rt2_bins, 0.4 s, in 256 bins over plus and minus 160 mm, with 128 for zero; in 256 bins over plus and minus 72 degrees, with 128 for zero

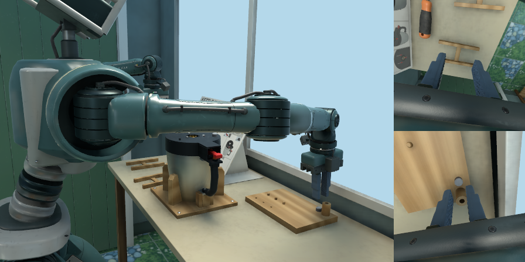R 632 -233 852, 7 -1 -100, 100 0 7, 22. L 347 333 984, 0 1 -100, -100 0 0, 43. Base. Camera -63 -829 1207, 45 87 -21, 89 -46 1

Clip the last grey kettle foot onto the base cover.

0 128 130 103 129 128 128 204 128 128 128 128 128 128 155 128 128 128
